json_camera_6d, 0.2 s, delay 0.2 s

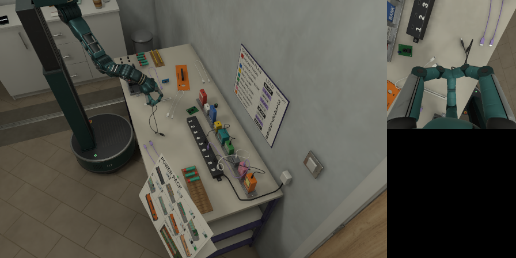R -214 -142 1575, 27 77 58, -95 31 2, 0, tips 0 -4 137, 7 4 137, -7 4 137. Base. Camera 1298, 1 -64 -77
{"arm": {"position": [-0.214, -0.142, 1.575], "rotation": [0.164, 0.560, -0.812, -0.950, 0.312, 0.023], "gripper": 0.000, "thumb": [0.000, -0.004, 0.137], "index": [0.007, 0.004, 0.137], "middle": [-0.007, 0.004, 0.137]}, "base": [0.000, 0.000, 0.000]}

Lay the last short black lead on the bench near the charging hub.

{"arm": {"position": [-0.237, -0.146, 1.667], "rotation": [0.223, 0.643, -0.733, -0.949, 0.315, -0.012], "gripper": 0.016, "thumb": [0.000, 0.014, 0.121], "index": [-0.016, -0.009, 0.114], "middle": [0.016, -0.009, 0.114]}, "base": [0.000, 0.000, 0.000]}
